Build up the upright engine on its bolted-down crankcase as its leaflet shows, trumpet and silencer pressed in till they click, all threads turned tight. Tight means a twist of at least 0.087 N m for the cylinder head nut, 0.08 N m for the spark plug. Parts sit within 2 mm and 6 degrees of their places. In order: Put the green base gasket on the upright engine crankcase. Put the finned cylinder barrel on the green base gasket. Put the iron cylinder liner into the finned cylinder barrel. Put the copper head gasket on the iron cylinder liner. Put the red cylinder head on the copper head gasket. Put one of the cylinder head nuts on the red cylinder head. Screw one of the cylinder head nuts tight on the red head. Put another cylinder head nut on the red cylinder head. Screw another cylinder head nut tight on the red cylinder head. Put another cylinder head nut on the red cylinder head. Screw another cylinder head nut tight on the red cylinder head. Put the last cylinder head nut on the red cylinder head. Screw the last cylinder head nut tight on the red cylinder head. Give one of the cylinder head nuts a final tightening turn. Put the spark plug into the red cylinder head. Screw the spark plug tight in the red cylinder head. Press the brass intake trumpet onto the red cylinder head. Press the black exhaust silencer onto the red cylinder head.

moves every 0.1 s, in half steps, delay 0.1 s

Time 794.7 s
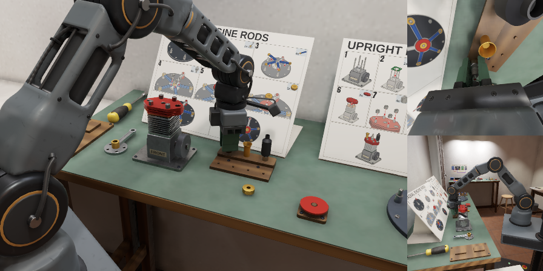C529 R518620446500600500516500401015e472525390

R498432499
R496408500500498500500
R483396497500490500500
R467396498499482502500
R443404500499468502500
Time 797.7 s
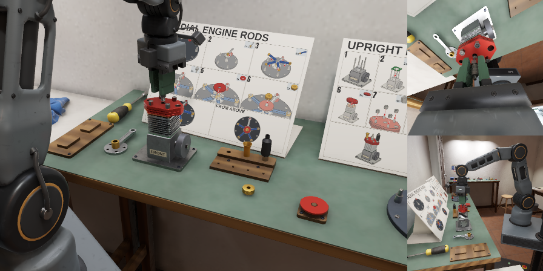C529 R479584447499600500578501438015e448509371

R500510500
R500510500
R500510500
R500510500
hold
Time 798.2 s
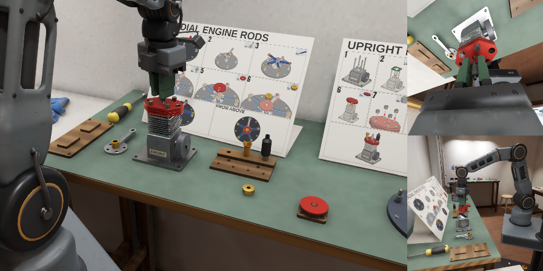C529 R479586447499600500578501438015e448509372

hold
R500500500500548500500
R500500500500598500500
R500500500500618500500
R500500500501618498500
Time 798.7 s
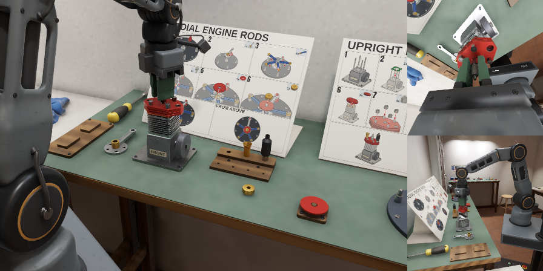C529 R479587447499600500542501409015e448509372

R501500498501620498500
R501500498500620500500
R501500498500620500500
R501500498500620500500
R501500498502620501500
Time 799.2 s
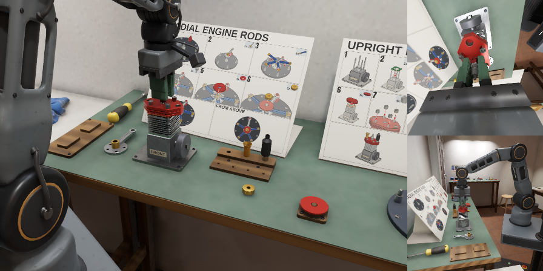C529 R479587447501600500438501421015e448509372

R501500498502620501500
R499500497500620500500
R499500497500620500500
R499500497500620500500
R499500497500618500500
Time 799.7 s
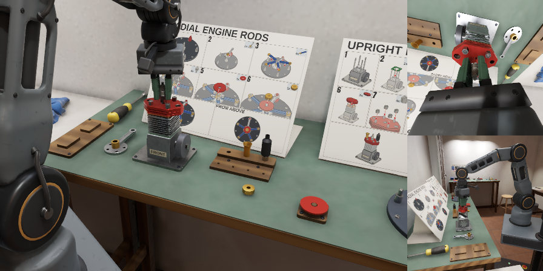C529 R479587447501600500402501520015e448509372

R499500497500620500500
R499500497500620500500
R499500497500620500500
R498500499502620501500
R498500499502620501500
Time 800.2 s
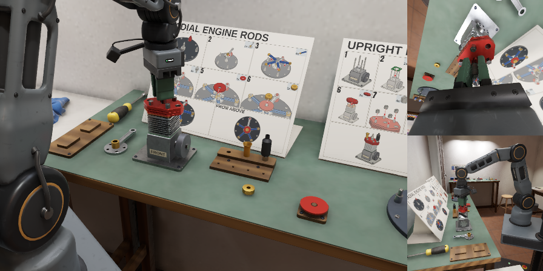C529 R479587447501600499464501593015e448509373

R498500499500620500500
R498500499500618500500
R498500499502618501500
R498500499502620501500
R500500500500620500500
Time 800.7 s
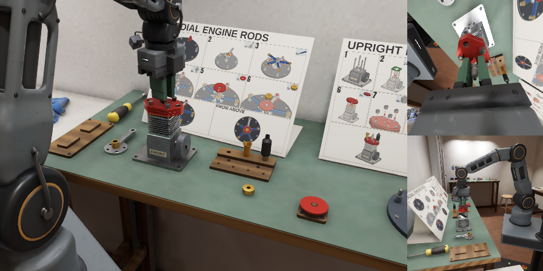C529 R479587447500600499575501566015e448509373

R500500500500620500500
R500502500500612500510
R500500500500572500507
hold
hold
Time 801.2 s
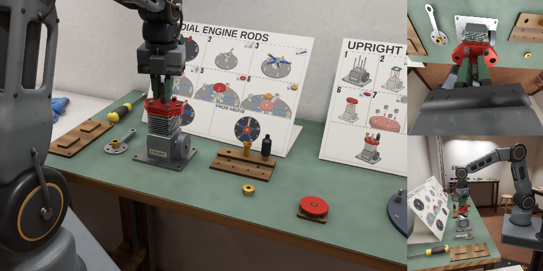C529 R479587447499600500599501487015e448509373

hold
hold
R500500500500492500500
R500500500500452500500
R500500500500408500500
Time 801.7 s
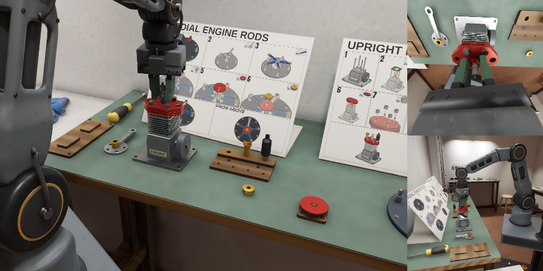C529 R479587447499600500599501488022e448509373

R500500500500386500500
R500500500500384500500
R500500500500384500500
R500500500500382500500
R500500500500382500500
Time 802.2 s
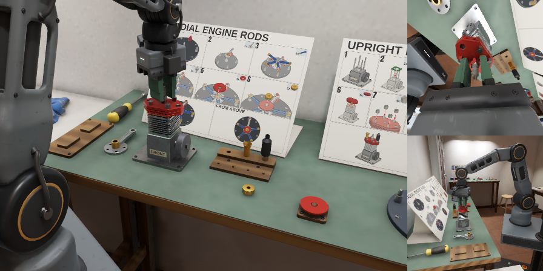C529 R479588447500600499566501575022e448509373

R500500500500384500500
R500500500498384499500
R500500500498382499500
R500500500500382500500
R501500498500382500500
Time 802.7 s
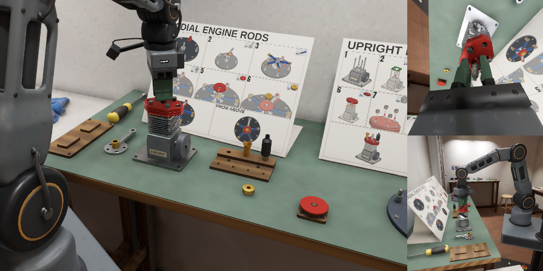C529 R479588447501600499464501593022e448509373

R501500498500382500500
R500500500498384499500
R500500500498382499500
R500500500498382499500
R500500500500382500500
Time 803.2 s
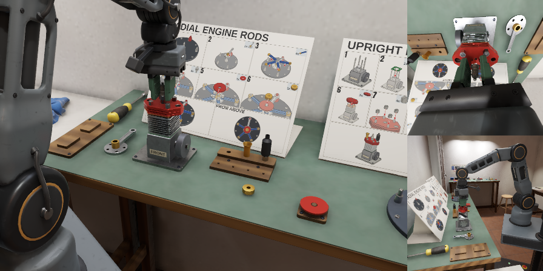C529 R479588447501600500401501511022e448509372

R500500500500384500500
R500500500498384499500
R500500500498382499500
R500500500500382500500
R500500500500382500500
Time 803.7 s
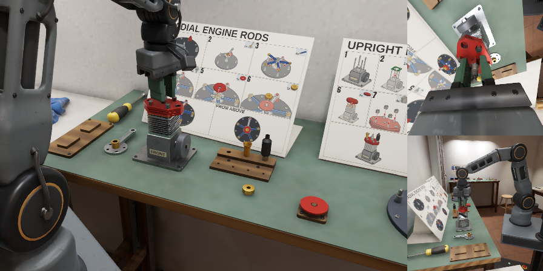C529 R479588447501600501454501411022e448509372

R500500500498382499500
R500500500498390499495
R500500500500432500500
R500500500500476500500
R500500500500496500500
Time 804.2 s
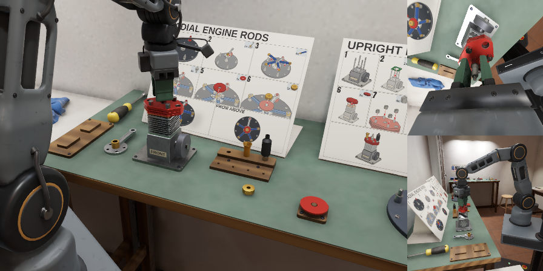C529 R479588447500600501536501407018e448509372

R500500500500500500495
hold
R500500500500508500500
R500500500500548500495
R500500500500592500500
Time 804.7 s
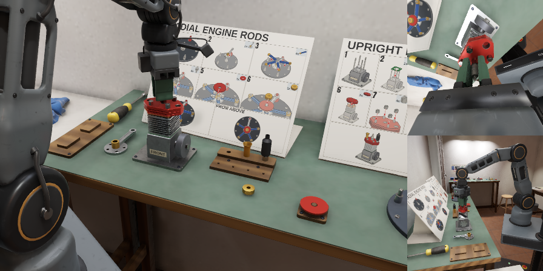C529 R479588447500600501531501405015e448509372

R500500500502614501500
R500500500502616501500
R501500498500616500500
R501500498500618500500
R501500498502618501500
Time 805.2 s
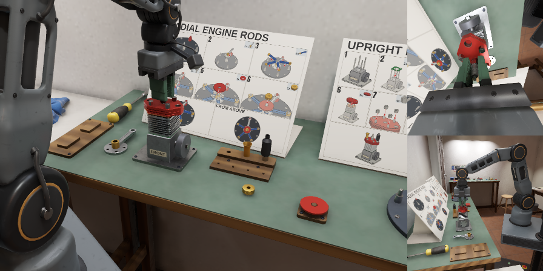C529 R479588447501600500433501426015e448509372

R501500498502616501500
R501500498500618500500
R501500498500618500500
R499500497500618500500
R499500497500616500500
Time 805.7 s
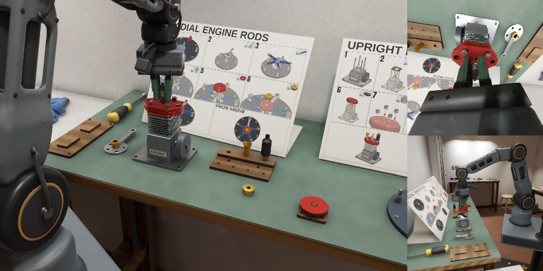C529 R479588447501600500403501526015e448509373

R499500497500616500500
R499500497500618500500
R499500497500618500500
R499500497500618500500
R498500499502618501500
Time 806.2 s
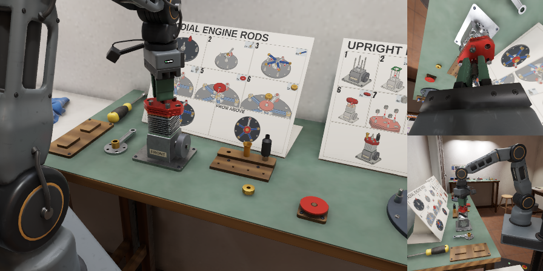C529 R479588447500600499477501597015e448509373

R498500499500618500500
R498500499500618500500
R498500499500618500500
R498500499500618500500
R498500499501616498500
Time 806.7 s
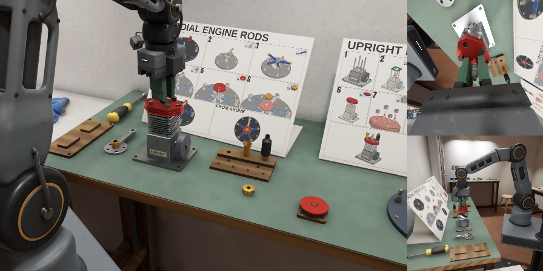C529 R479588447499600499576501565015e448509373

R500500500501618498500
R500500500502610501500
R500500500502568501500
R500500500500524500500
R500498500500504500500
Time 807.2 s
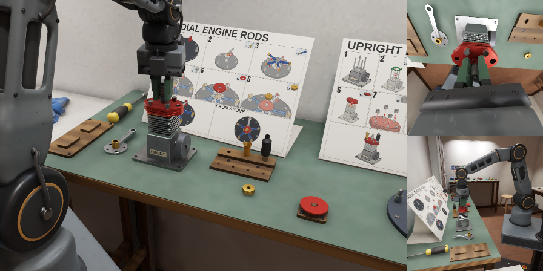C529 R479588447499600500599501487015e448509373

hold
R500498500500500500510
R500498500500500500507
hold
hold
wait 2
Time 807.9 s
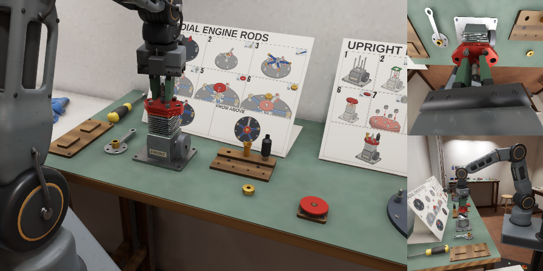C529 R479588447499600500599501485023e448509373

R500502500500492500500
R500502500500452500500
R500500500500408500500
R500500500500386500500
R500500500500384500500
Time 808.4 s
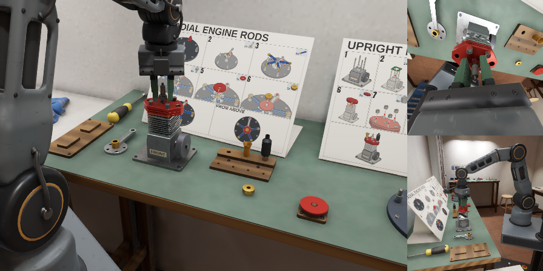C529 R479588447499600500598501520022e448509373

R500500500498384499500
R501500498498382499500
R500500500500380500500
R500500500500382500500
R500500500500384500500
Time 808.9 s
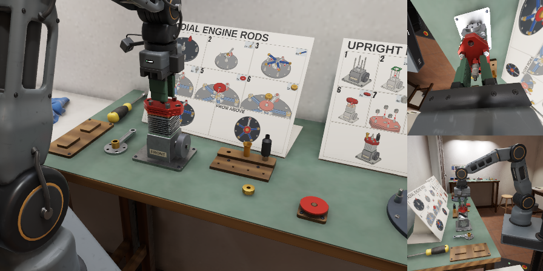C529 R479588447500600499517501599022e448509373

R500500500500382500500
R501498498498382499500
R501500498498384499500
R500500500500382500500
R500500500500382500500
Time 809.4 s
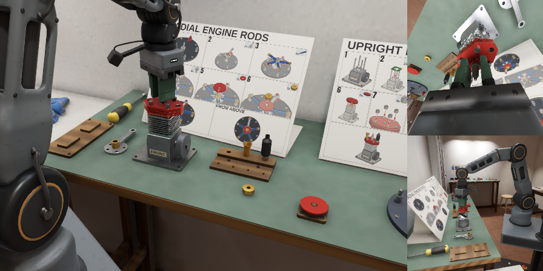C529 R479588447501600500428501569022e448509373

R500500500498382499500
R500500500498382499500
R500500500498382499500
R500500500500384500500
R500500500500382500500
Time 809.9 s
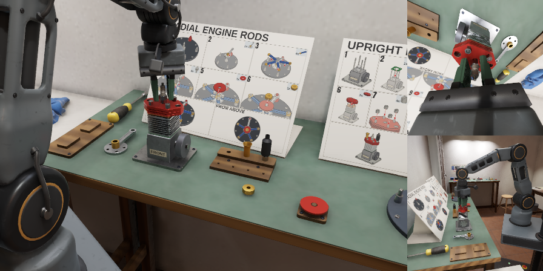C529 R479588447501600500405501468022e448509372

R500500500498382499500
R500500500498384499500
R500500500500382500500
R500500500500382500500
R500500500500390500495
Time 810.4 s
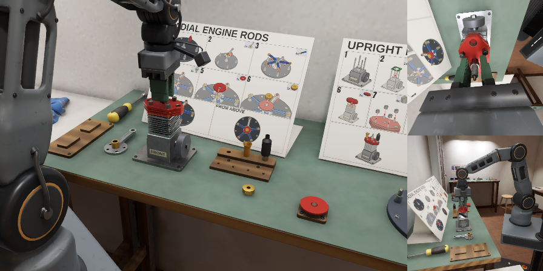C529 R479588447500600501485501401022e448509372

R500500500500432500500
R500500500500474500500
R500498500500496500495
R500500500500500500495
hold
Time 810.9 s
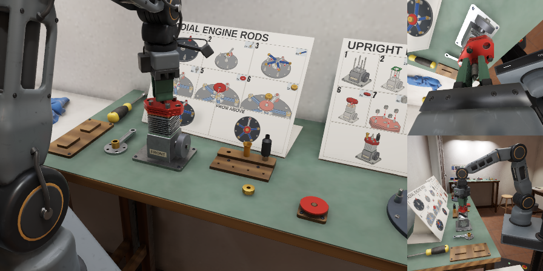C529 R479588447500600501537501407016e448509372

R500500500500508500500
R500500500500550500495
R500500500500592500500
R500500500500614500500
R500500500500618500500
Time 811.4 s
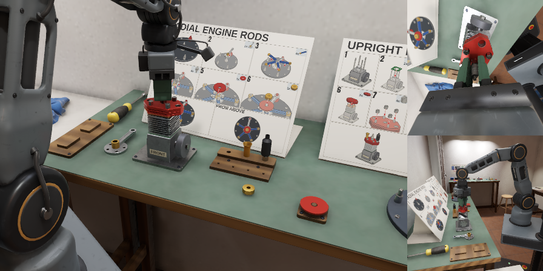C529 R479588447500600501493501400015e448509372

R501500498500618500500
R501500498500616500500
R501500498502618501500
R501500498502618501500
R501500498500618500500
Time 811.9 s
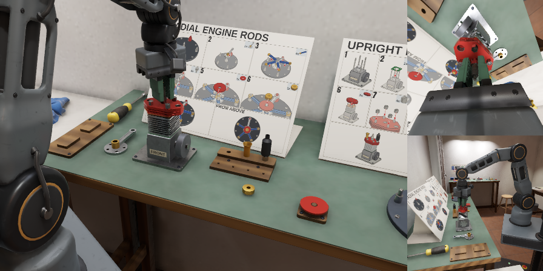C529 R479588447501600501408501461015e448509372

R501500498500616500500
R499500497500618500500
R499500497500620500500
R499500497500618500500
R499500497500616500500
